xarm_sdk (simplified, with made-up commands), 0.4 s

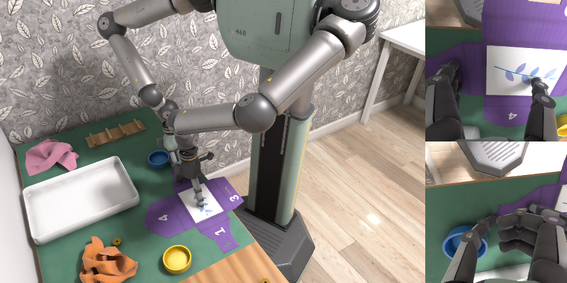R 273 -244 783, 6 11 -99, 44 89 12, 1, tips 0 -7 148, 23 11 108, 0 12 109, -23 11 108. L 345 -116 780, 3 3 -100, 45 89 4, 126, tips 0 76 145, 23 -73 147, 0 -73 147, -23 -74 147. Base. Camera 982 450 1705, -62 -45 -64, -58 82 -2
right.set_servo_cartesian([273.2, -243.8, 783.0, 172.9, 0.2, 153.9])
right.set_gripper_position(6)
right.move_thumb(0.0, -7.0, 148.3)
right.move_index(23.0, 11.3, 108.2)
right.move_middle(0.0, 11.7, 108.6)
right.move_ring(-23.0, 11.0, 108.1)
left.set_servo_cartesian([344.6, -116.0, 779.7, 177.6, 0.8, 152.9])
left.set_gripper_position(850)
left.move_thumb(0.0, 75.7, 144.9)
left.move_index(23.0, -73.3, 146.6)
left.move_middle(0.0, -73.4, 147.0)
left.move_ring(-23.0, -73.9, 147.1)
base.move(0.0, 0.0, 0.0)

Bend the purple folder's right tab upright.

right.set_servo_cartesian([277.9, -234.8, 778.4, 172.3, 0.1, 153.8])
right.set_gripper_position(0)
right.move_thumb(0.0, 3.7, 142.3)
right.move_index(23.0, 10.9, 108.7)
right.move_middle(0.0, 12.0, 108.6)
right.move_ring(-23.0, 11.0, 108.4)
left.set_servo_cartesian([344.9, -111.8, 772.6, 174.9, 1.0, 152.9])
left.move_index(23.0, -63.3, 150.6)
left.move_middle(0.0, -70.4, 148.4)
left.move_ring(-23.0, -74.0, 147.1)
base.move(0.0, -0.1, 0.0)
